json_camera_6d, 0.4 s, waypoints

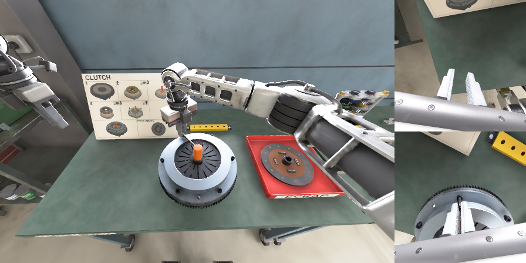R -58 3 500, -1 71 70, 77 -44 45, 5. L -419 -27 396, 0 71 70, 94 24 -25, 24. Base. Head 0 45. Camera 493, 0 -71 -71
{"right": {"position": [-0.058, 0.003, 0.500], "rotation": [-0.633, -0.548, 0.547, 0.774, -0.443, 0.452], "gripper": 0.005}, "left": {"position": [-0.419, -0.027, 0.396], "rotation": [0.345, -0.662, 0.665, 0.939, 0.240, -0.248], "gripper": 0.024}, "base": [0.000, 0.000, 0.000], "head": [0.001, 0.786]}

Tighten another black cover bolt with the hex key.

{"right": {"position": [-0.061, 0.005, 0.499], "rotation": [-0.245, -0.686, 0.685, 0.970, -0.171, 0.175], "gripper": 0.000}, "left": {"position": [-0.419, -0.027, 0.396], "rotation": [0.345, -0.662, 0.665, 0.939, 0.240, -0.248], "gripper": 0.024}, "base": [0.000, 0.000, 0.000], "head": [0.001, 0.786]}
